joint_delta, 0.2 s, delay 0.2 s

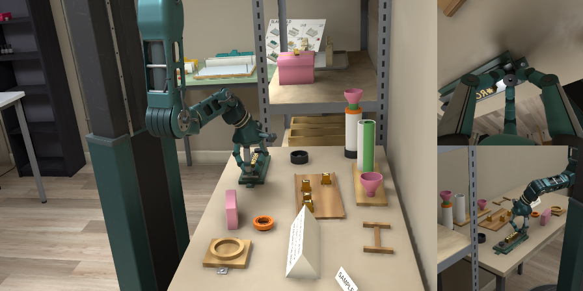R joints -98 -15 105 -30 -62 -130, 90 263 45, 0 0 -100, -56 -83 0, 24, tips 0 -19 153, 17 10 152, -19 11 152. Torso joints 816. Base. Camera 850 -805 647, -59 72 -36, 79 60 -10

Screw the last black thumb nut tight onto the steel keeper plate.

R451591419398166948480t500521488i474485483m523487486 B500500500
